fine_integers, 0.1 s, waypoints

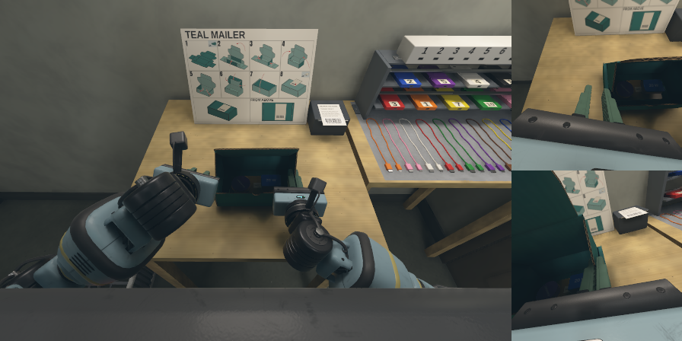R 491 -96 930, 97 -1 -24, -2 -100 -2, 2. L 455 130 980, 76 0 -65, -17 -97 -20, 20. Base. Head 0 52. Camera 147 0 1381, 62 0 -78, 0 -100 0
49149,-9639,93002,-24715,440,-19306,212,45468,12953,98023,-27362,3551,-12530,1993,0,0,0,-2,9000

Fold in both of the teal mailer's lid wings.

49183,-9678,93057,-24760,438,-19278,0,46740,13665,102282,-27201,7513,-9589,1993,-2,26,-3,27,8999
